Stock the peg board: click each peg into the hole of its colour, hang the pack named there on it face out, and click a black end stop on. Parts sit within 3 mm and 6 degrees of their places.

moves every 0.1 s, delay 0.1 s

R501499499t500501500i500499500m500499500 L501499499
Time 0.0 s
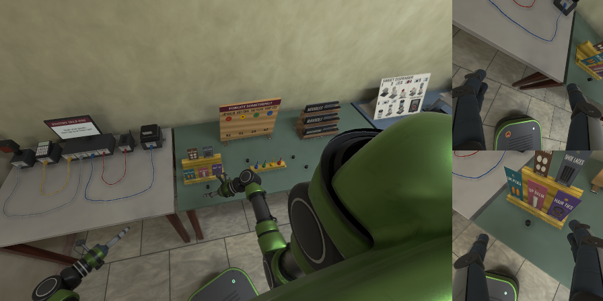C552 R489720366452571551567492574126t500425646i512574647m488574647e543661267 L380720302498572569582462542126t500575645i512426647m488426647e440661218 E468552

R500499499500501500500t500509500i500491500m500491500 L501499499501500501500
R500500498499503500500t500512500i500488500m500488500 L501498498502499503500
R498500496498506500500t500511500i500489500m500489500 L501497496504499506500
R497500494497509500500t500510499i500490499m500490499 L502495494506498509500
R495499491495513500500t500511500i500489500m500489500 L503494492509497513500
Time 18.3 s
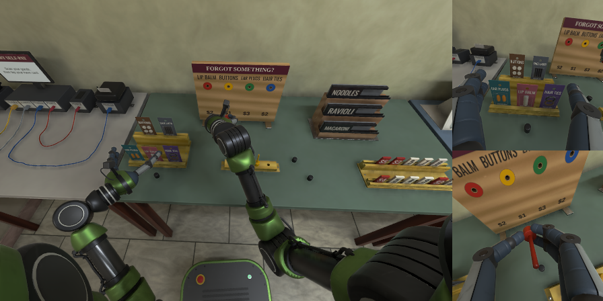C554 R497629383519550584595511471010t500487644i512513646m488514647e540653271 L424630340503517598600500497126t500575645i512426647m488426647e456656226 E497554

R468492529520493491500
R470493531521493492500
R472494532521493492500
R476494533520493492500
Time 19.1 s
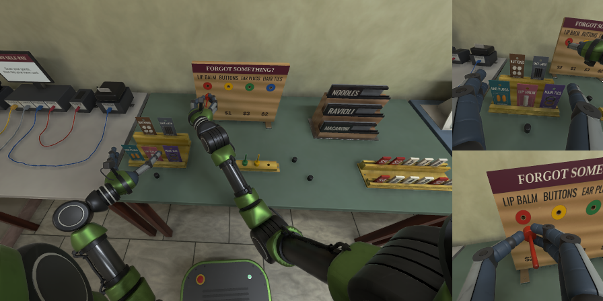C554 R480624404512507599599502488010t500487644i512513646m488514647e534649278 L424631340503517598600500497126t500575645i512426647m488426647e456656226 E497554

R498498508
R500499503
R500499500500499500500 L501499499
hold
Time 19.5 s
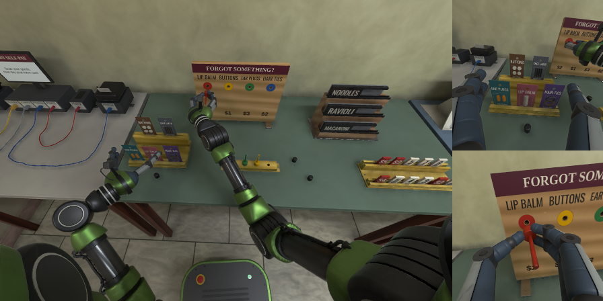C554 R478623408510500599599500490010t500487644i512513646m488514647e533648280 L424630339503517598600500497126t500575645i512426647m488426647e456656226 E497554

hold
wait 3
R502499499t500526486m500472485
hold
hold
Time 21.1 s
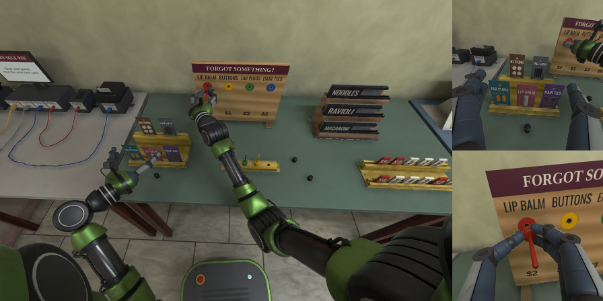C554 R479623414511500599599500489010t500487644i512513646m488514647e532646284 L424630340503517598600500497126t500575645i512426647m488426647e456656226 E497554

R501499509
R501499507
R501499505
R502499504
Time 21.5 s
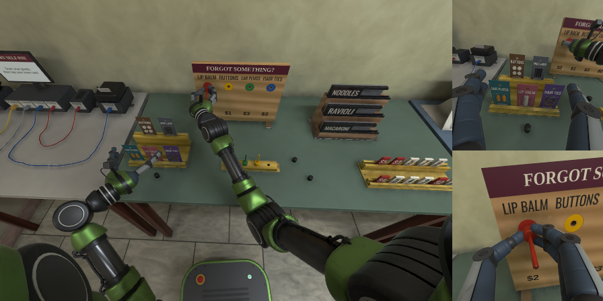C554 R478623417511501599599500489010t500487644i512513646m488514647e531645287 L424630339503517598600500497126t500575645i512426647m488426647e456656226 E497554

hold
hold
hold
R502499504
R502499507
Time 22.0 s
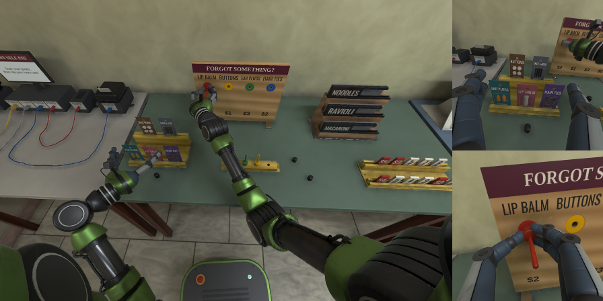C554 R479623418511501599599500489010t500487644i512513646m488514647e531644287 L424630340503517598600500497126t500575645i512426647m488426647e456656226 E497554

R502499510
R502499512
R502499512
R502499511
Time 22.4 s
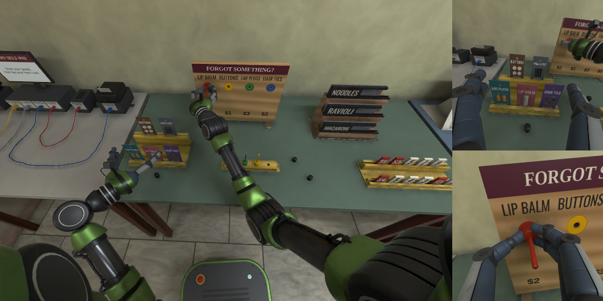C554 R478623420511501599599500489009t500487644i512513646m488514646e530643289 L424630340503517598600500497126t500575645i512426647m488426647e456656226 E497554

R503499511t500528484i500476488m500475488
hold
R503499510
hold
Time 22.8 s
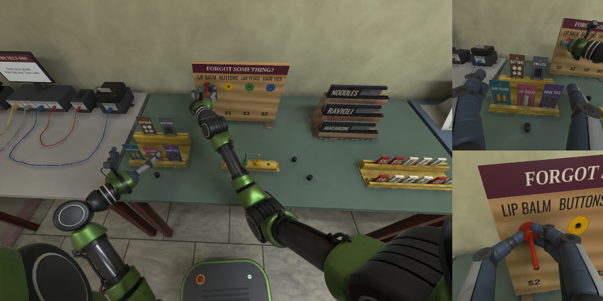C554 R475621420511501599599500489009t500488643i512513646m488515646e528641290 L421628339502517599600500497126t500575645i512426647m488426647e454655226 E497554

hold
R503499506
R503499503
R503499500
R502499498t500521489i500481492m500480492
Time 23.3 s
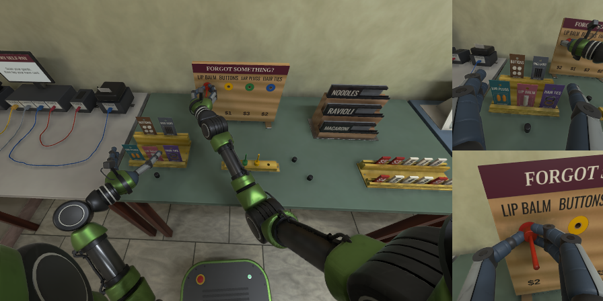C554 R478623420511501599599500489009t500488643i512513646m488515646e530643290 L424630340503517598600500497126t500575645i512426647m488426647e456656227 E497554

R502499497t500508497i500493498m500493498
Rt500499500i500501500m500501500
Rt500499500i500502500m500502500
Rt500498500i500503500m500503500
Rt500497500i500504500m500504500
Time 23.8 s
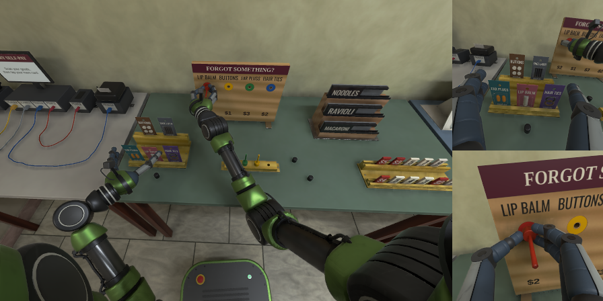C554 R479623419511501599599500489014t500485644i512515646m488516647e531644288 L424631340503517598600500497126t500575645i512426647m488426647e456656226 E497554

R502499498t500494500i500507500m500506500
R501500495t500493501
R501501492t500495501m500503500
R502505484497501500500t500498501m500501500
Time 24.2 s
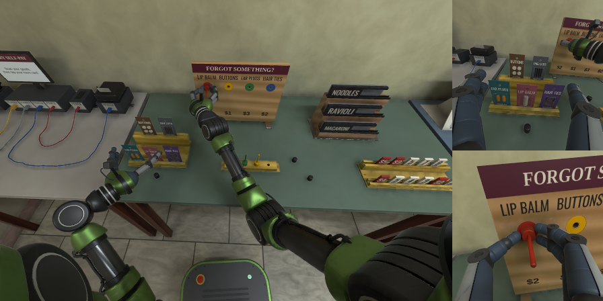C554 R479623418511501599599500489025t500479644i512521646m488521647e531644288 L424630339503517598600500497126t500575645i512426647m488426647e456656226 E497554

R504511476493501501500
R509519466488501501500
R514524461484501501500
R521528459481502502500
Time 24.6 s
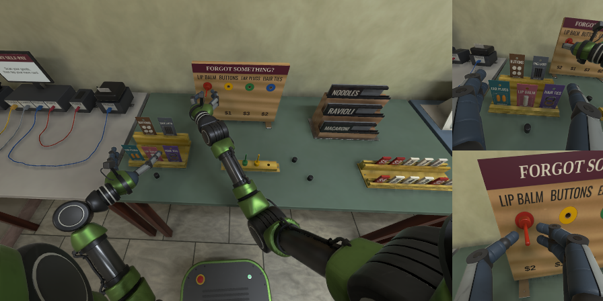C554 R480627411512508599599500488028t500477645i512522646m488522647e533647283 L424630339503517598600500497126t500575645i512426647m488426647e456656226 E497554

R526528460479503502500
R531527462478504503500
R535523465478504503500
R538520468478504504500
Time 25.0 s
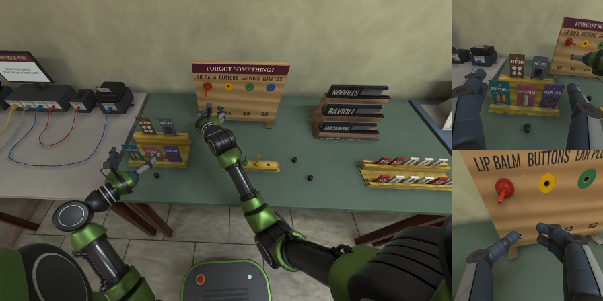C554 R488637398514531594599499486028t500477645i512522646m488522647e538652274 L424630340503517598600500497126t500575645i512426647m488426647e456656226 E497554

R539517470478504505500
R540515473478505506500
R540513475478505506500
R539511477479506506500
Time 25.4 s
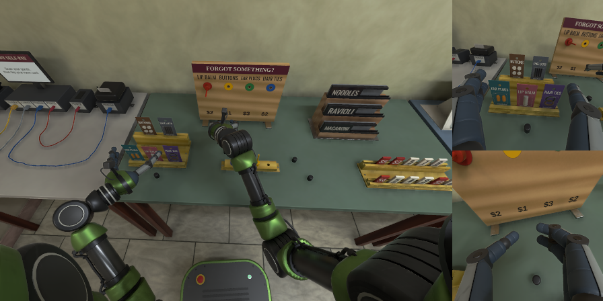C554 R501644387516556582598500481028t500477645i512522646m488522647e543654269 L424630340503517598600500497126t500575645i512426647m488426647e456656226 E497554

R539509478479506506500
R538508478479506506500
R538507479479506506500
R536507479479507507500
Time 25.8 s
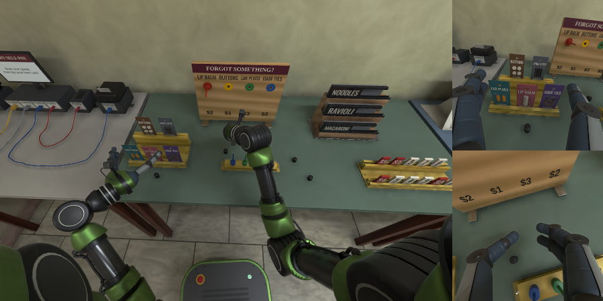C554 R514649379515575564597502475028t500477645i512522646m488522647e546654270 L424630340503517598600500497126t500575645i512426647m488426647e456656226 E497554

R535506480479507507500
R533506479480508507500
R531506478480508507500
R526507475480508508500
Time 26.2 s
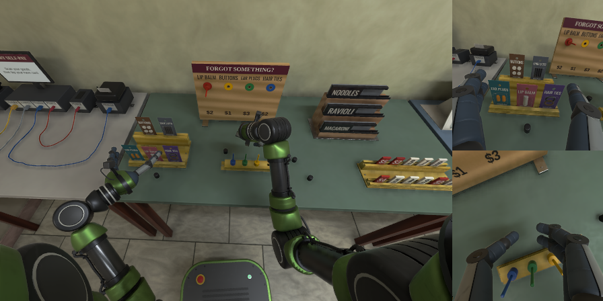C554 R526652372513590542594502466028t500477645i512522646m488522647e549653274 L424630340503517598600500497126t500575645i512426647m488426647e456656226 E497554

R520507474480508508500
R511508473480508508500
R503510474481508507500
R497513478484507506500
